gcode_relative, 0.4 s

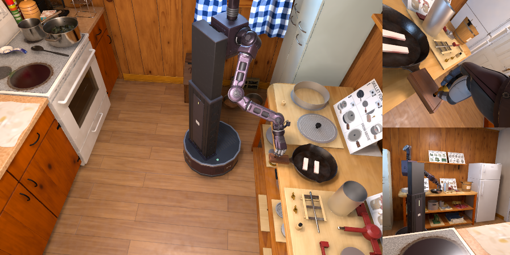R -45 -641 117, -7 -1 -100, -30 -95 3, 12, tips 14 26 104, 18 50 105, 3 52 106, -10 45 102, -23 47 92. Base. Camera -918 -1077 1352, 35 54 -77, 84 -54 0

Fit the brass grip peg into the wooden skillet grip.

G91 G1 X-0.8 Y0.9 Z-8.6 A0.0 B-0.2 C-0.5 S0.0
M100 (thumb) -0.4 -1.4 0.6
M100 (middle) 0.5 -1.3 -1.0
